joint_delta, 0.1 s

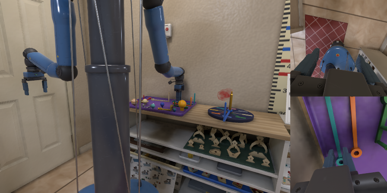R joints 40 18 70 0 -87 90, 441 -531 38, 0 0 -100, -76 65 0, 22. L joints 53 -5 119 1 -112 -3, 281 451 165, 2 3 -100, 76 -65 0, 94. Torso joints 748. Base. Camera -783 -60 339, 97 -15 -21, -16 -99 -1

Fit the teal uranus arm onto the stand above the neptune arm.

R499504464500533501500 B500500500
